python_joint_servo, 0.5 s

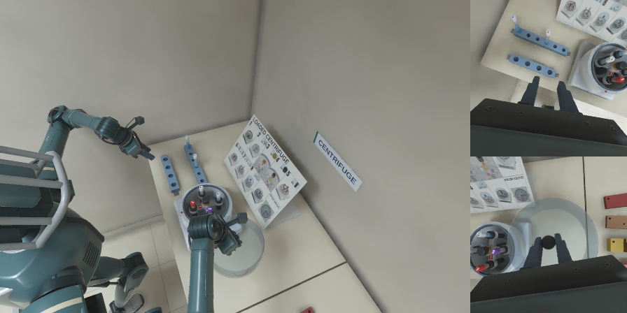R joints 99 52 -82 111 -104 86 57, 519 -213 241, 49 1 -87, 2 -100 0, 25. L joints 97 70 -72 133 -97 93 61, 409 260 252, 49 0 -87, 0 -100 0, 36. Torso joints 344. Base. Camera 300 -518 1050, 37 55 -75, 85 -52 3
right.servo_j([1.732, 0.905, -1.429, 1.930, -1.817, 1.505, 0.996])
right.gripper.move(0.025)
left.servo_j([1.700, 1.222, -1.251, 2.314, -1.696, 1.622, 1.068])
left.gripper.move(0.036)
torso.move(0.344)
base.move(0.000, 0.000, 0.000)

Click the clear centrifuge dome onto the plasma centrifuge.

right.servo_j([1.810, 0.675, -1.388, 1.805, -1.730, 1.543, 0.941])
right.gripper.move(0.001)
left.servo_j([1.696, 1.224, -1.253, 2.316, -1.699, 1.619, 1.068])
torso.move(0.345)
